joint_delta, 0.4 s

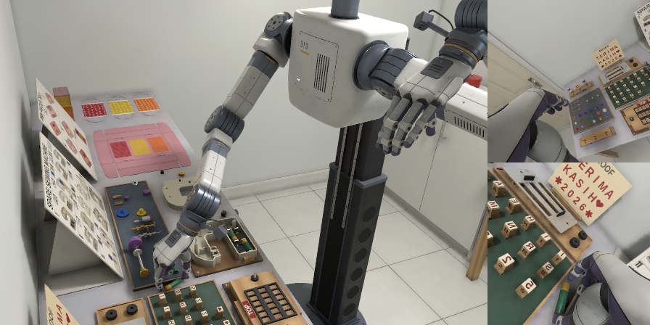R joints 41 -4 -66 55 5 -57 58, 596 86 22, 0 0 -100, 99 12 0, 36, tips 13 11 124, 15 82 126, 6 43 74, -10 40 66, -21 39 59. L joints -49 74 100 122 96 -102 17, 318 472 535, 0 0 -100, -100 0 0, 96, tips 15 12 123, 21 -106 124, 4 -106 125, -13 -107 122, -28 -104 102. Torso joints 836. Base. Camera 939 921 859, -48 -74 -48, -85 53 4

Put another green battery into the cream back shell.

R499501499500498501502498t504502501i500500500m500500500l500500500 L499502499498499501500500 B500500500
